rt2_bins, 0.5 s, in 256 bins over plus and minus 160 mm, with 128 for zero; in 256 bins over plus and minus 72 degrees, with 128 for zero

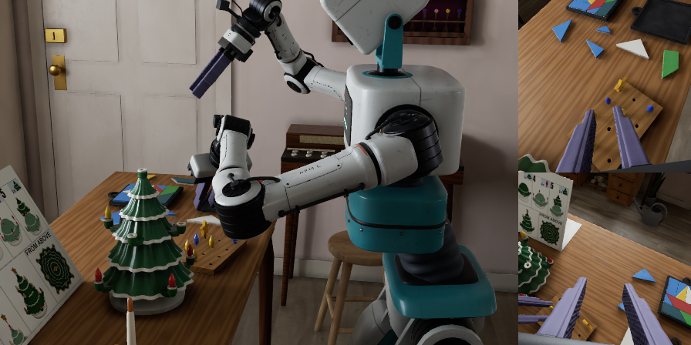R 493 -239 393, 62 16 -77, 25 -97 0, 52. L 458 -106 153, 31 -54 -78, -86 -50 0, 26. Base. Camera 244 1419 689, 6 -96 -29, -100 -6 1

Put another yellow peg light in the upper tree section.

0 128 128 128 128 128 128 152 118 96 81 127 127 130 204 128 128 128
